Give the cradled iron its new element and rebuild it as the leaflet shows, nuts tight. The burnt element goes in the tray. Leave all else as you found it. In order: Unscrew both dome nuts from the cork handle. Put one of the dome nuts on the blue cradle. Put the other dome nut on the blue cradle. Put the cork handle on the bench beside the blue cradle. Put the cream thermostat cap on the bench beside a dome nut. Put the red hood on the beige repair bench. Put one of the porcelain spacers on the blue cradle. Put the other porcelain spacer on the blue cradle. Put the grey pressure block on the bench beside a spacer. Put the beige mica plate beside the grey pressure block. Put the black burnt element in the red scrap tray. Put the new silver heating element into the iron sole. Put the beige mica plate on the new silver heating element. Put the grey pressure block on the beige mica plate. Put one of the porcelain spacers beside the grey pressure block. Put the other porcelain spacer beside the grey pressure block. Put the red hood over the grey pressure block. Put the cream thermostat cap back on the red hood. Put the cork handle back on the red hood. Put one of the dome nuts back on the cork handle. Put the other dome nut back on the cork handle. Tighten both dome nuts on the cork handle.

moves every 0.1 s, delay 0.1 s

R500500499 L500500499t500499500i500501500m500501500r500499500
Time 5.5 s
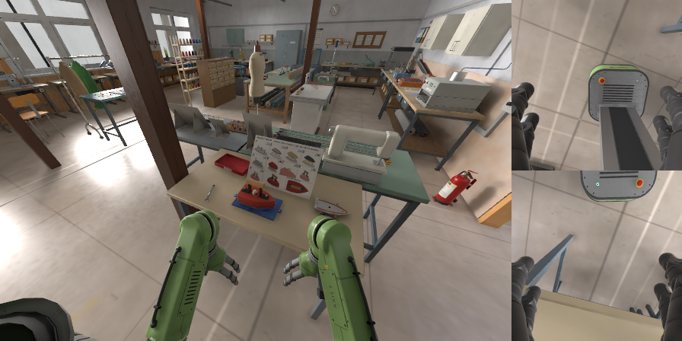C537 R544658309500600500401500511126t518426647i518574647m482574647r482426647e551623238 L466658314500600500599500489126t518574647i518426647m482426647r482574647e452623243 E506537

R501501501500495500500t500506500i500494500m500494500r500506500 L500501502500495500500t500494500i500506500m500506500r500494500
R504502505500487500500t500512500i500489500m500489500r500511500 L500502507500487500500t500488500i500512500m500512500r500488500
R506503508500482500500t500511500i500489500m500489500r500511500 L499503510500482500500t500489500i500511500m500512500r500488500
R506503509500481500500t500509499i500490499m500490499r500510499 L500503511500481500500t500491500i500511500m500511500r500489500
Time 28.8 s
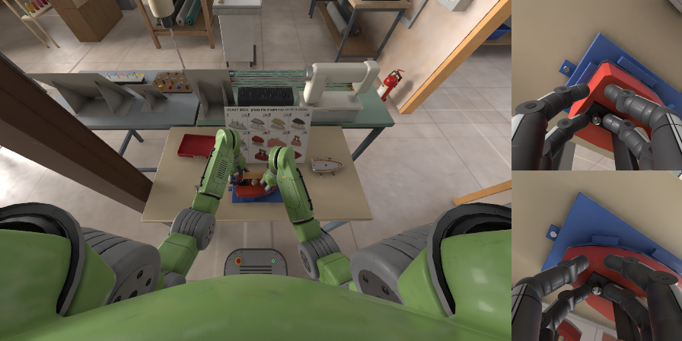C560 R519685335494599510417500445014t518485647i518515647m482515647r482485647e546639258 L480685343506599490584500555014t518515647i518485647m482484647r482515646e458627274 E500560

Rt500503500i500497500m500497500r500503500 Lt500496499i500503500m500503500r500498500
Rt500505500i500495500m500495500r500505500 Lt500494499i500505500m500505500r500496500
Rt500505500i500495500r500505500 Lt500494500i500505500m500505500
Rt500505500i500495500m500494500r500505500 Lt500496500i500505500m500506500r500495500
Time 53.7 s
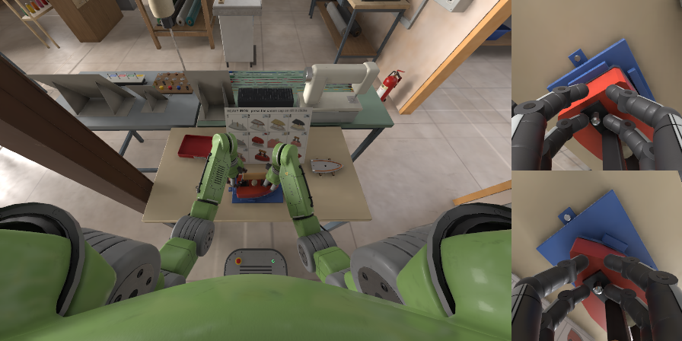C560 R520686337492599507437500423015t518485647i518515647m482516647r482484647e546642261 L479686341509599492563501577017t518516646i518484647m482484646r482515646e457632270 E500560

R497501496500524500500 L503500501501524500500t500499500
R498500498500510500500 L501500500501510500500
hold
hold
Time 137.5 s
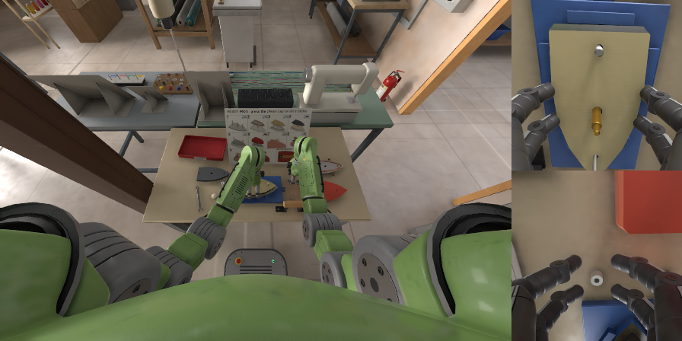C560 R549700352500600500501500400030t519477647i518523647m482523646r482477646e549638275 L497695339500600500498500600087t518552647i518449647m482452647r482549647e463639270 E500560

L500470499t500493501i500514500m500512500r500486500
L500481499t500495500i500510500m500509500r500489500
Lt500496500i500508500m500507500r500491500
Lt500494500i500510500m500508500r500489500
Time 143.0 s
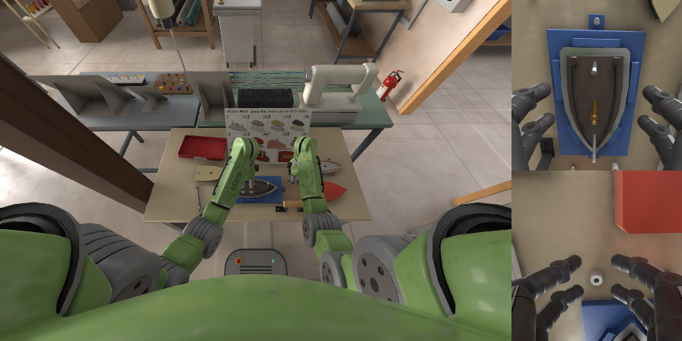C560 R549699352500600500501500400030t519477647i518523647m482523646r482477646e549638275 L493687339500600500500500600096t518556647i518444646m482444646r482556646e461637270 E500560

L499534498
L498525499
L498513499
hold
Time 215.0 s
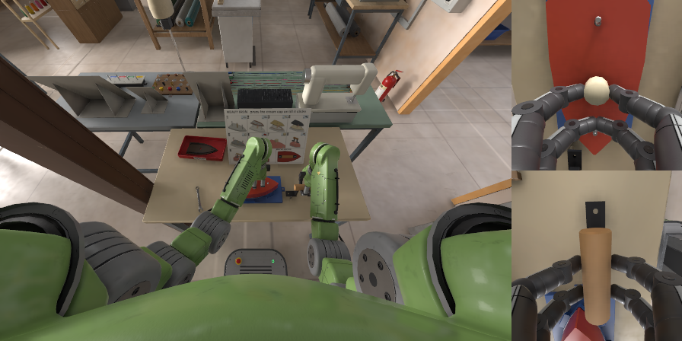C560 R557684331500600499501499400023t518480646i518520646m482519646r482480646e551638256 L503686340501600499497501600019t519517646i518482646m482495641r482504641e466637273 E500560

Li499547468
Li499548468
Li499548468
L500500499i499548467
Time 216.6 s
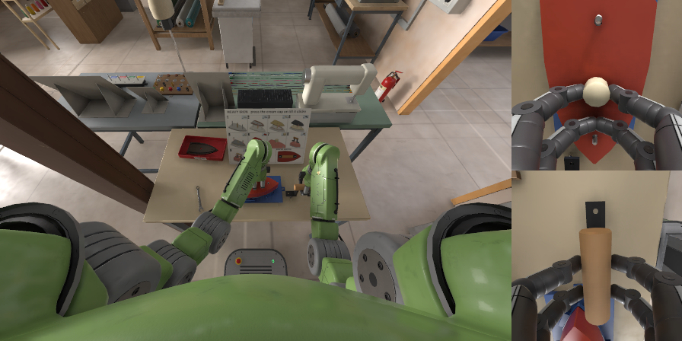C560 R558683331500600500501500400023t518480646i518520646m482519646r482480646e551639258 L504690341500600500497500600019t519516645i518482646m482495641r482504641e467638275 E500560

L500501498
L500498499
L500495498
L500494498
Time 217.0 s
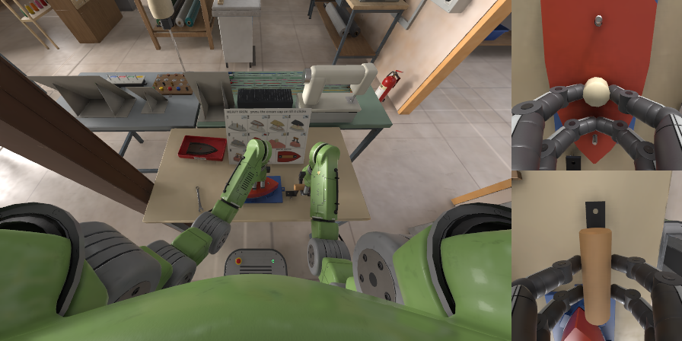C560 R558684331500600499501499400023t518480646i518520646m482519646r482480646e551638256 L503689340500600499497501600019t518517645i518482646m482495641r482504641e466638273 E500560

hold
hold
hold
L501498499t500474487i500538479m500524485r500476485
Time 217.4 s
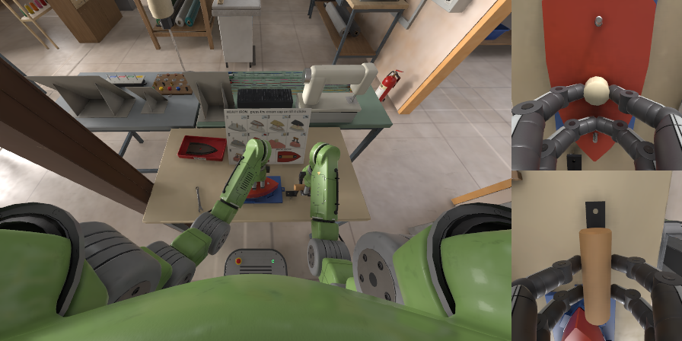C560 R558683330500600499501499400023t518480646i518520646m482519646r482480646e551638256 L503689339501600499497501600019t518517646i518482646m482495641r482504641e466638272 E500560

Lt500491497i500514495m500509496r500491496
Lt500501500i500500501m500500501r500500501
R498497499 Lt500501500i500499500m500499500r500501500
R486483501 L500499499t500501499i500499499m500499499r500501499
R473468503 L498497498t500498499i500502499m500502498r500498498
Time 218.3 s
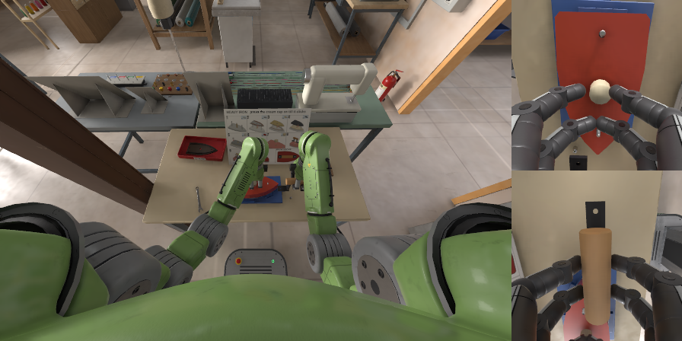C560 R544670333501600500501500400023t518480646i518520646m482519646r482480646e548630259 L499683337501600500497500600023t518519646i518480646m482493642r482507642e463637270 E500560

R449491506e488490514 L451500474m500491504r500509504
R450496507 L451503475t500500501m500491504r500509504
R450498507501500500500 L454513477m500494502r500507502
R450499507501499500500 L458523479500500501500t500501500m500496501r500504501
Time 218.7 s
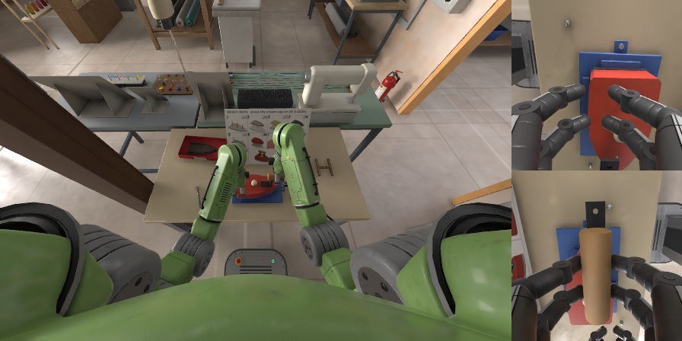C560 R523665336501600500502499400023t518480646i518520646m482519646r482480646e544625266 L480681328501600500497500600022t518519646i518480646m482485645r482515645e455639257 E500560

R450499507 L461531479
R453500507 L464534480
R468506504 L467533482
R486513501 L472529485r500501500
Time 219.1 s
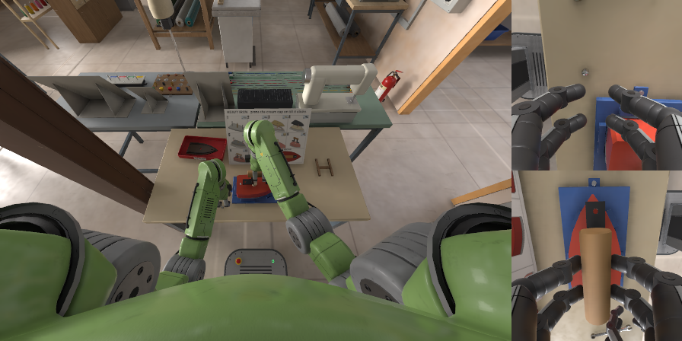C560 R502666339502600500503500400023t518480646i518520646m482519646r482480646e535624273 L463693319501600500498500600023t518519646i518480646m482481646r482518646e451643244 E500560

R497510500 L485517490
hold
R502499499 L501500499
hold
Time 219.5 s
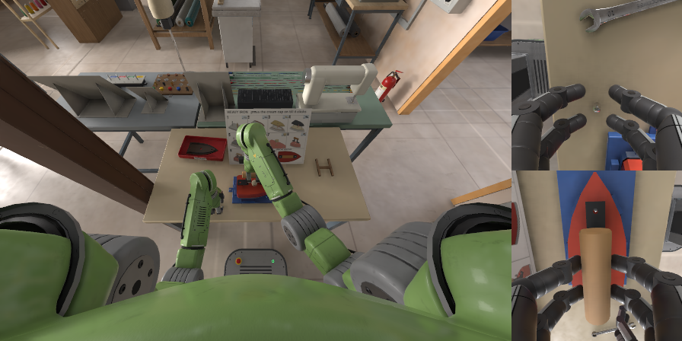C560 R498669340502600500503500400023t518480646i518520646m482519646r482480646e534627275 L455701315501600500497500600023t518520646i518480646m482481646r482519646e451644238 E500560

hold
L500499499
R501500499
R502501499
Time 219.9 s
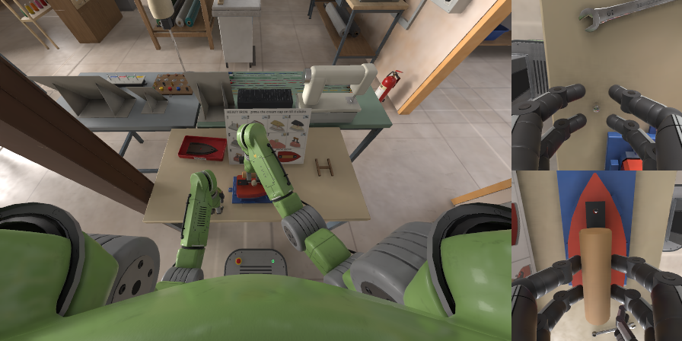C560 R498669340501600500503500400023t518480646i518520646m482519646r482480646e534627274 L455701315500600500497500600023t518520646i518480646m482481646r482519646e451644238 E500560

R502502499
R501503499
R501503499
R500504499
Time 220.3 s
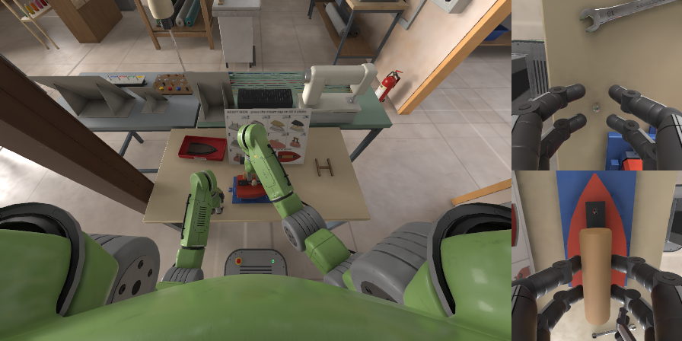C560 R499671340501600500503500400023t518480646i518520646m482519646r482480646e534627274 L455701315500600500497500600023t518520646i518480646m482481646r482519646e451644238 E500560

R500503499
hold
hold
hold
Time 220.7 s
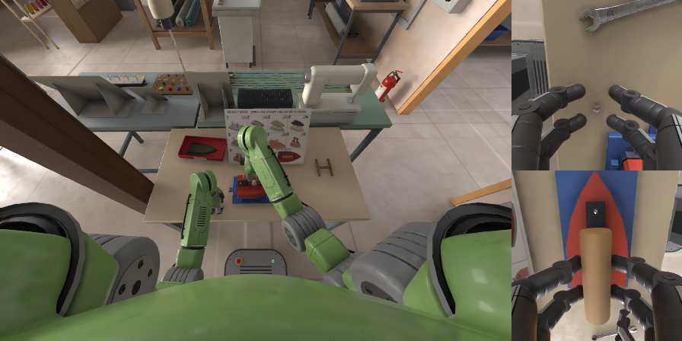C560 R499672340501600500503500400023t518480646i518520646m482519646r482480646e534628274 L455701315500600500497500600023t518520646i518480646m482481646r482519646e451644238 E500560

hold
R501499499
hold
R501499499
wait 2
R501501499
R501503499
R501503499
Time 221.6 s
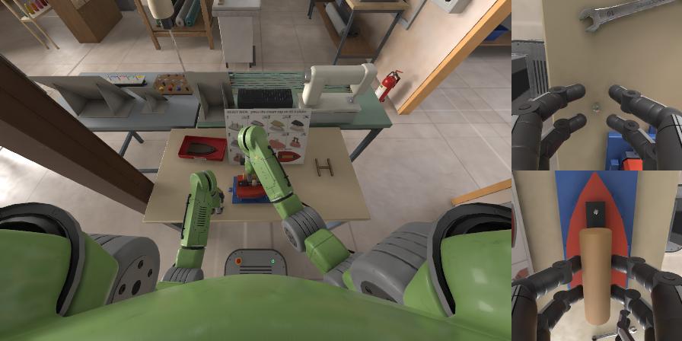C560 R499673340501600500503500400023t518480646i518520646m482519646r482480646e534628274 L455701315500600500497500600023t518520646i518480646m482481646r482519646e451644238 E500560

R500502499t500512496i500483494m500482494r500518494
Rt500504499i500494498m500494498r500506498
Rt500499500i500501500m500501500r500499500
Rt500499500i500501500m500501500r500499500
Rt500498500i500501500m500501500r500499500
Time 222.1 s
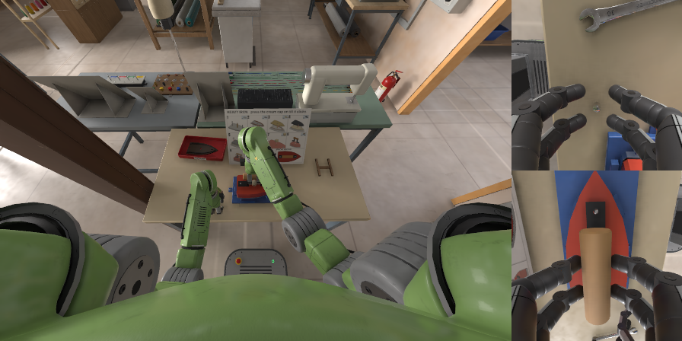C560 R499673340501600500503500400027t518479646i518522646m482521646r482478646e534629274 L455701316500600500497500600023t518520646i518480646m482481646r482519646e451644238 E500560

Rt500498500i500502500m500502500r500498500
Rt500495500i500505500m500506500r500495500
Ri500505500r500495500
Ri500504500r500496500
Rt500498500
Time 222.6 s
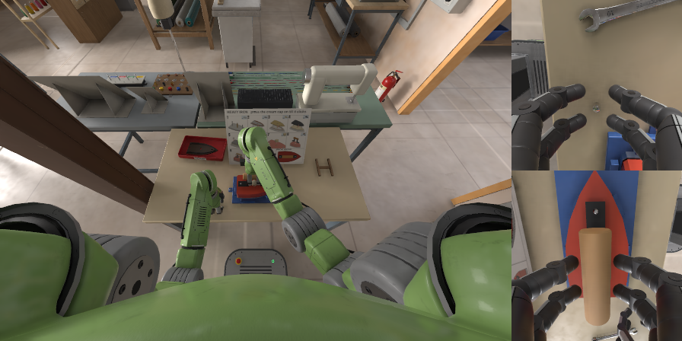C560 R499674340501600500503500400036t518474646i518526646m482527646r482474646e534629274 L455701315500600500497500600023t518520646i518480646m482481646r482519646e451644238 E500560

hold
hold
Ri500501500
R501500499
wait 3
R507479497t500505500i500495500m500495500r500505500
R515463495t500511500i500489500m500489500r500510500e506478497
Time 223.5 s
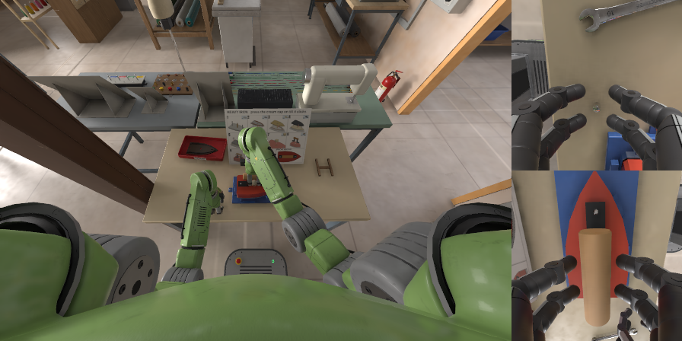C560 R499674340501600500503500400040t518472646i518528646m482528646r482473646e534629274 L455701315500600500497500600023t518520646i518480646m482481646r482519646e451644238 E500560

R531470492t500504499i500494499m500494499r500506499e514480489
R545490488499501500500t500514495i500478492m500478492r500522492e520492481
R551506487t500503500i500498500m500498500r500502500
R549517488499501500500t500504500i500494499m500493499r500506499
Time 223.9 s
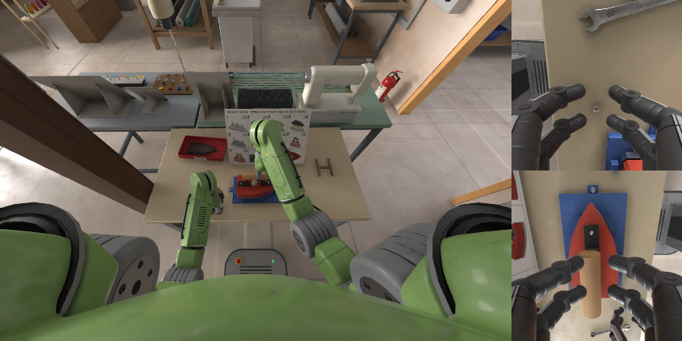C560 R511663337501600501502501400019t518481645i518517644m482516645r482484644e540623269 L455701315500600500497500600023t518520646i518480646m482481646r482519646e451644238 E500560

R543529490t500514495i500481492m500481492r500519492
R537538491500501499500t500500501i500500501m500500501r500500501
R533541491500501499500t500495503i500509504m500509504r500491504
R532542491500501500500m500511504
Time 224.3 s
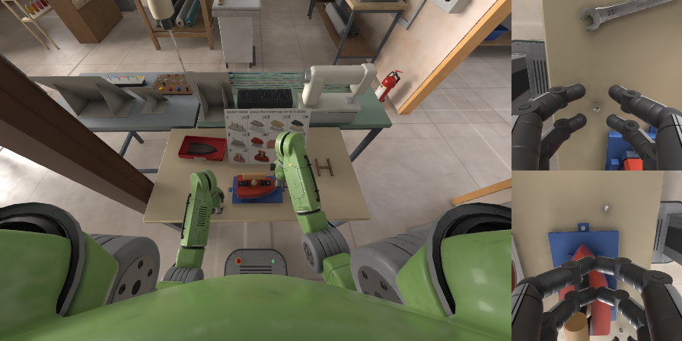C560 R529675333500600500501500400000t518491643i518504641m482506642r482494642e546629260 L455701316500600500497500600023t518520646i518480646m482481646r482519646e451644239 E500560

R532541491
R533541490501501500500
R530538491t500499500
R526533493500501499500
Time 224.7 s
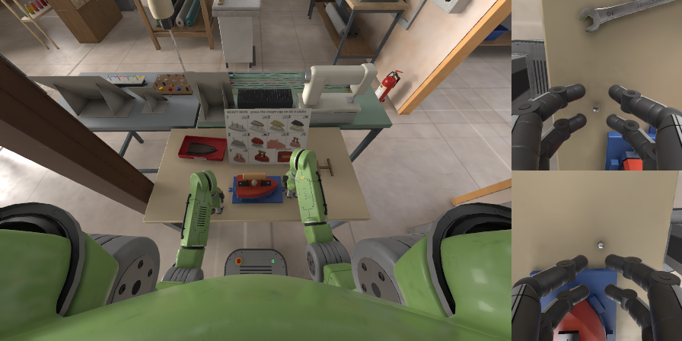C560 R543693329499600499499499400017t518484647i518517646m482516646r482483646e549636253 L455701316500600500497500600023t518520646i518480646m482481646r482519646e451644238 E500560

R515519496
R505506498
hold
hold
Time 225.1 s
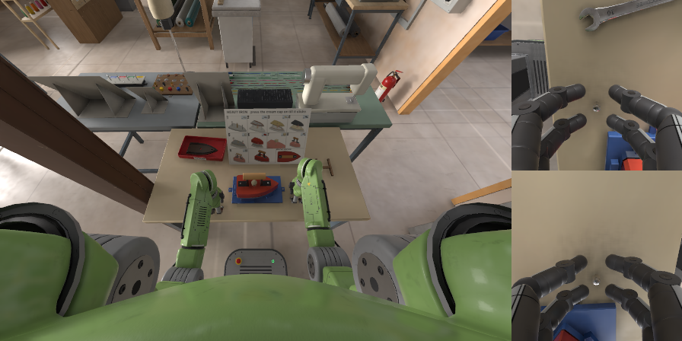C560 R550702328500600499498499400018t518483647i518517646m482517646r482483646e550638251 L455701316500600500497500600023t518520646i518480646m482481646r482519646e451644238 E500560

hold
hold
R500507499501498500500 L500509499
R499515500501497500500 L500517499500499500500
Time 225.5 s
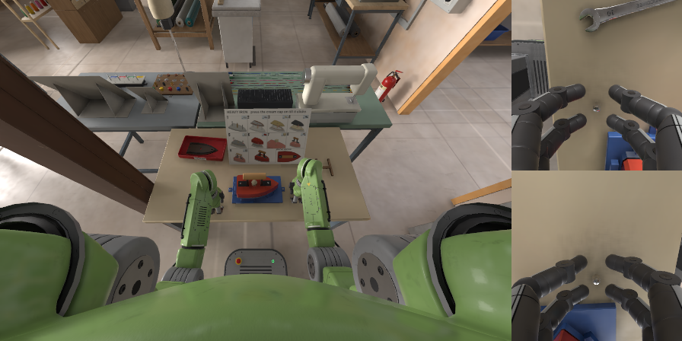C560 R550702328500600499498499400018t518483647i518517646m482517646r482483646e550638251 L455701316500600500497500600023t518520646i518480646m482481646r482519646e451644239 E500560

R499515500 L500517499
R500509500501499500500 L499510500
R500505499 L500505499
hold
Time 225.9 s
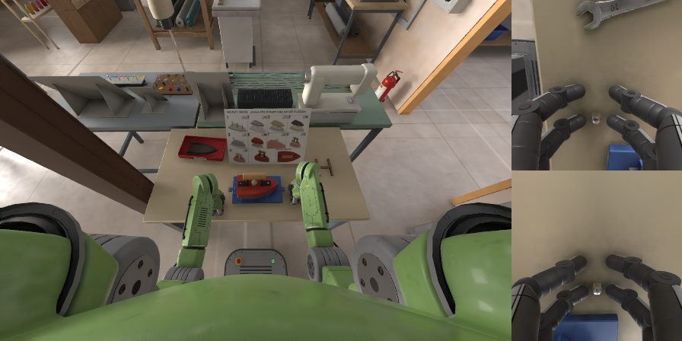C560 R550707328500600500502500400018t518483647i518517646m482517646r482483646e550640251 L455707316500600500496500600023t518519646i518480646m482481646r482519646e451645239 E500560

R500501498
Rt500503500i500498500m500498500r500502500 Lt500498501i500501501m500501501r500498501
Rt500505500i500496500m500496500r500505500 Lt500496501i500504501m500504501r500496501
Rt500505500 Lt500495500r500496500
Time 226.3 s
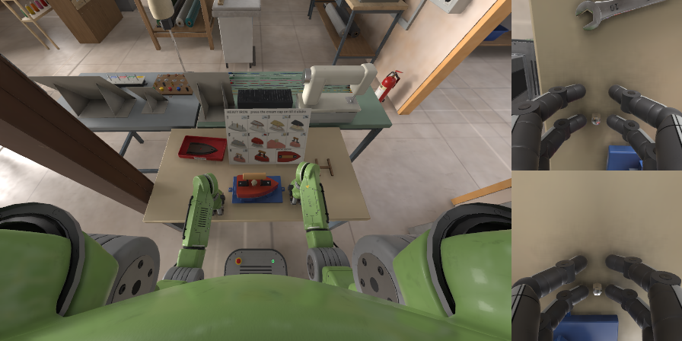C560 R550707328500600501502501400017t518484647i518517646m482516646r482483646e550640251 L455707316500600500497500600023t518519646i518480646m482481646r482519646e451645239 E500560

Rt500505500i500496500m500496500r500505500 Lt500494500i500505500m500505500r500494500
Rt500505500i500496500m500496500r500505500 Lt500494500i500506500m500506500r500494500
Rt500505500i500496500m500496500r500505500 Lt500494500m500506500r500495500
Rt500505500i500496500m500501500r500501500 Lt500494500i500505500m500506500r500494500
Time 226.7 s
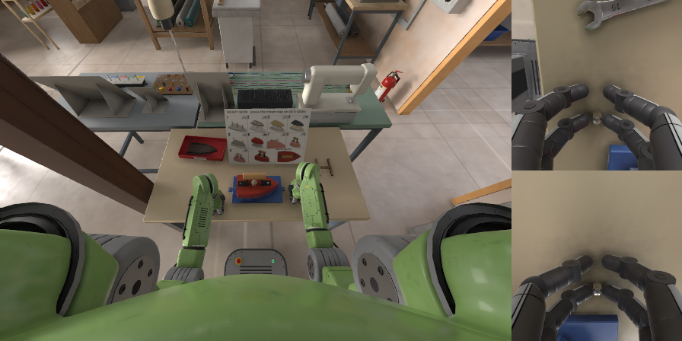C560 R550707329500600501502501400006t518490647i518512646m482512646r482488647e550640251 L455707316500600500496500600012t518513647i518485647m482486647r482514647e451645239 E500560

Rt500504500i500496500m500501500r500499500 Lt500494500i500506500m500506500r500494500
Ri500496501 Lt500495500i500506500m500501500r500499500
Ri500495500 Li500506500m500501499r500500499
Rt500503499i500497499m500497499r500504499 Lt500497498i500503498m500506497r500494497
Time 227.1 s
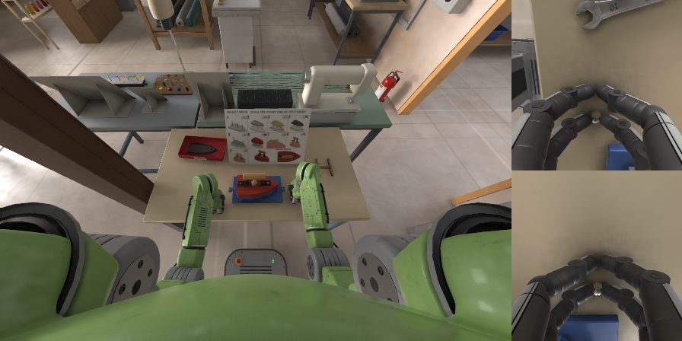C560 R550707329500600501502501400000t518495647i518509647m482513647r482488647e550640251 L455707316500600501497499600000t518506647i518491647m482488648r482511648e451645239 E500560

Rt500507497i500492496m500491497r500510496 Lt500494497i500508496m500511496r500488496
Rt500509496i500490495m500489496r500512495 Lt500493496i500510495m500513495r500486495
R500499499t500508496 L499499499
R500496498 L499496498
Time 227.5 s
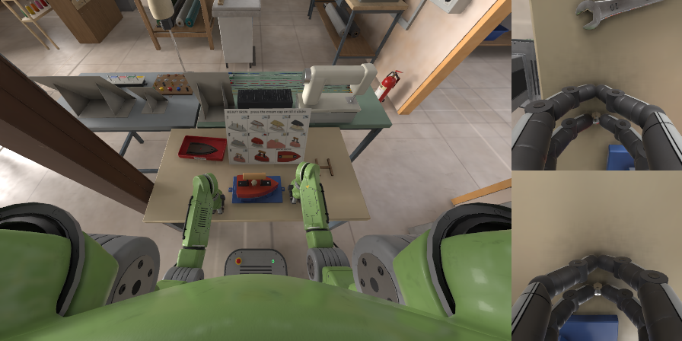C560 R550707328500600501502501400000t518496647i518507646m482512646r482490646e550640251 L455707316500600501497499600000t518504646i518492646m482489647r482510647e451645239 E500560

R500489499r500510496 L500490499t500494497
R500485499t500507497 L500485499
R500489499 L500489499
L500496499
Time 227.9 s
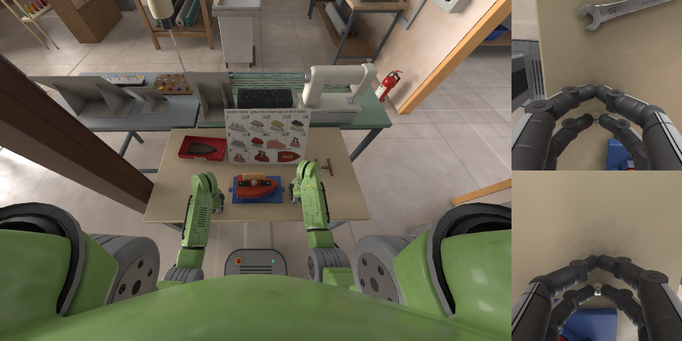C560 R550704328500600501502501400000t518496646i518507646m482512646r482490646e550639250 L455704316500600500497500600000t518504646i518492646m482489647r482510647e451644238 E500560

Lt500497499i500505498m500509497r500491497
Lt500498499i500504498m500508498r500492497
Rt500503498i500496498m500495498r500505498 Li500503498
Lm500508497r500492497
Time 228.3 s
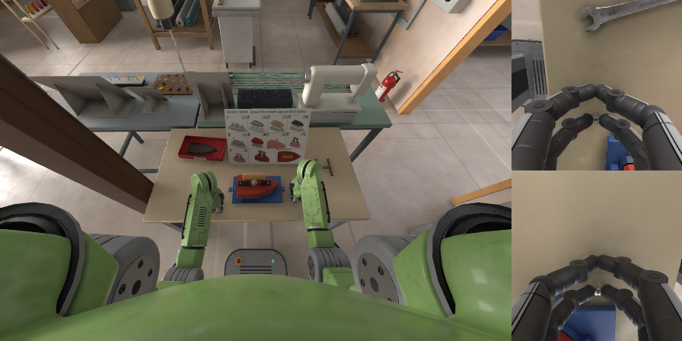C560 R550703328500600501502501400000t518496647i518507646m482512646r482490646e550639251 L455703316500600500497500600000t518505646i518492646m482489647r482510647e451644239 E500560

Ri500496498
R499499499i500496498
hold
Rt500503498
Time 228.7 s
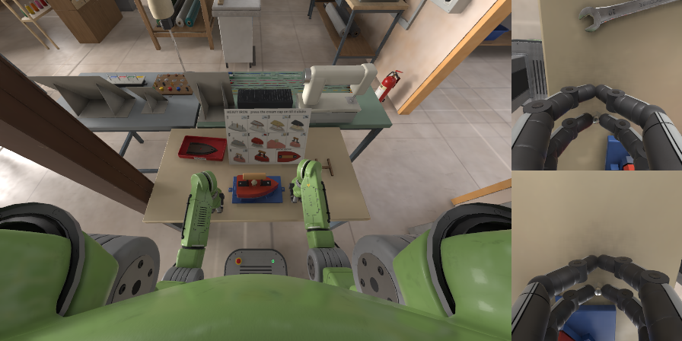C560 R550703328500600501502501400000t518496646i518508646m482512646r482490646e550639251 L455703316500600500497500600000t518505646i518492646m482489648r482510647e451644239 E500560

R500500499
Lt500498499
R495492502499500501500t500502499 L504493506
R485477508499500502500 L512481518500500499500
R477467513498500502500 L518474529500501497500
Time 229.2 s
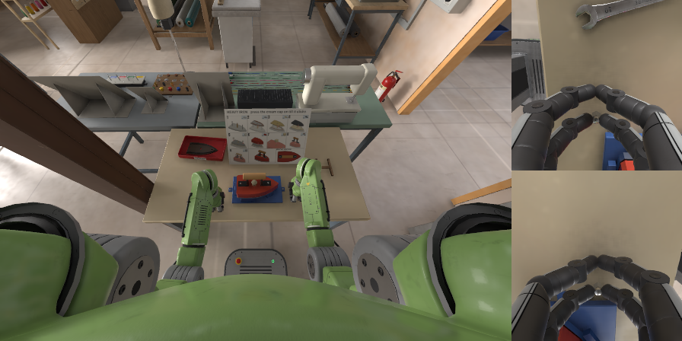C560 R548700329499600500502500400000t518495646i518508646m482512646r482490646e550638252 L456701318500600500497500600000t518505646i518492646m482489648r482510647e451644240 E500560

R474466516498499502500 L520473533500501497500
R470471518497499503500i500497499 L520474534500500497500
R466478520497500504500 L520475533500500497500
R465486517497500503500 L523479528500500497500
